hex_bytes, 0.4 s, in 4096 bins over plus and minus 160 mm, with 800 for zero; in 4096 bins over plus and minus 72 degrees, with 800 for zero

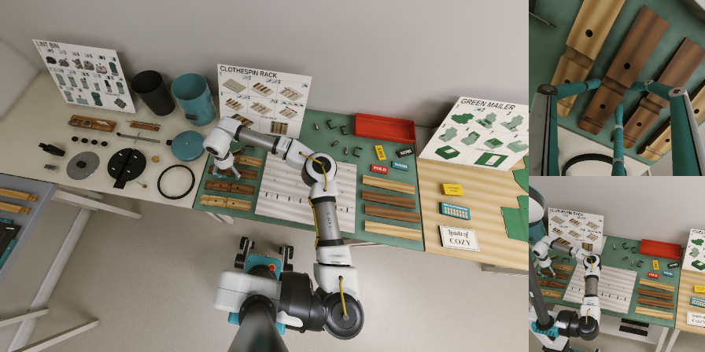R -166 891 355, 0 100 0, -14 0 -99, 47, tips 0 -37 199, 23 16 198, -19 16 198. Base. Camera 1722, 0 93 36, 100 0 0

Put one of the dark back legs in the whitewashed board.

808800731800800800D0F8008008008307E47FC7CE7DA7FD800800800
